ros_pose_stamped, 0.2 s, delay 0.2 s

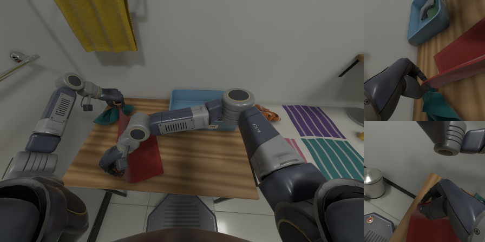R 233 242 129, -31 1 -95, -5 100 3, 0, tips 15 38 123, 16 55 125, 7 45 63, -10 43 56, -22 42 51. L 581 345 130, 20 14 -97, -44 90 3, 0, tips 16 -39 123, 17 -54 124, 7 -45 63, -10 -43 56, -22 -42 51. Base. Head 0 52. Camera 109 2 615, 61 0 -79, 0 -100 0
right_pose: {position: {x: 0.2327, y: 0.2424, z: 0.1290}, orientation: {x: 0.029, y: -0.987, z: -0.011, w: 0.157}}
right_gripper: {position: 0.0000}
right_thumb: {thumb_x: 0.0153, thumb_y: 0.0381, thumb_z: 0.1235}
right_index: {index_x: 0.0162, index_y: 0.0554, index_z: 0.1245}
right_middle: {middle_x: 0.0067, middle_y: 0.0447, middle_z: 0.0630}
right_ring: {ring_x: -0.0102, ring_y: 0.0434, ring_z: 0.0557}
right_little: {little_x: -0.0220, little_y: 0.0418, little_z: 0.0506}
left_pose: {position: {x: 0.5810, y: 0.3453, z: 0.1303}, orientation: {x: -0.221, y: 0.967, z: 0.044, w: 0.114}}
left_gripper: {position: 0.0000}
left_thumb: {thumb_x: 0.0162, thumb_y: -0.0389, thumb_z: 0.1231}
left_index: {index_x: 0.0165, index_y: -0.0539, index_z: 0.1242}
left_middle: {middle_x: 0.0066, middle_y: -0.0449, middle_z: 0.0630}
left_ring: {ring_x: -0.0100, ring_y: -0.0431, ring_z: 0.0558}
left_little: {little_x: -0.0219, little_y: -0.0419, little_z: 0.0510}
base: {forward: 0.0000, left: 0.0000, turn_left: 0.000}
head: {pan: 0.000, tilt: 0.908}

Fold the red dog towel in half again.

right_pose: {position: {x: 0.2371, y: 0.2312, z: 0.1284}, orientation: {x: 0.025, y: -0.987, z: -0.024, w: 0.157}}
right_gripper: {position: 0.0001}
right_thumb: {thumb_x: 0.0160, thumb_y: 0.0481, thumb_z: 0.1202}
right_index: {index_x: 0.0180, index_y: 0.0458, index_z: 0.1211}
right_middle: {middle_x: 0.0067, middle_y: 0.0448, middle_z: 0.0630}
right_ring: {ring_x: -0.0103, ring_y: 0.0437, ring_z: 0.0556}
right_little: {little_x: -0.0216, little_y: 0.0418, little_z: 0.0506}
left_pose: {position: {x: 0.5863, y: 0.3351, z: 0.1292}, orientation: {x: -0.222, y: 0.967, z: 0.056, w: 0.115}}
left_thumb: {thumb_x: 0.0167, thumb_y: -0.0471, thumb_z: 0.1200}
left_index: {index_x: 0.0182, index_y: -0.0443, index_z: 0.1204}
left_middle: {middle_x: 0.0066, middle_y: -0.0449, middle_z: 0.0629}
left_ring: {ring_x: -0.0102, ring_y: -0.0434, ring_z: 0.0557}
left_little: {little_x: -0.0215, little_y: -0.0419, little_z: 0.0510}
base: {forward: -0.0001, left: 0.0000, turn_left: 0.000}
